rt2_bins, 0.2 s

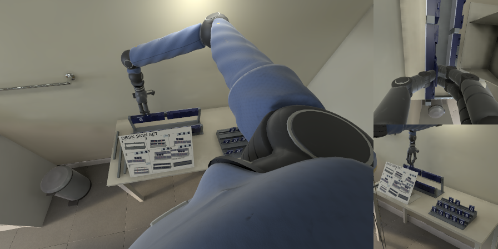R 814 -290 222, -7 5 -100, -85 52 8, 0, tips 0 -10 175, 15 10 177, -15 10 177. Base. Head -41 52. Camera 116 -56 954, 46 -40 -79, -65 -76 0

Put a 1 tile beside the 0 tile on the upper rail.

0 128 128 125 128 128 128 255 128 128 128 128 128 128 128 128 128 128 128 128 128 128
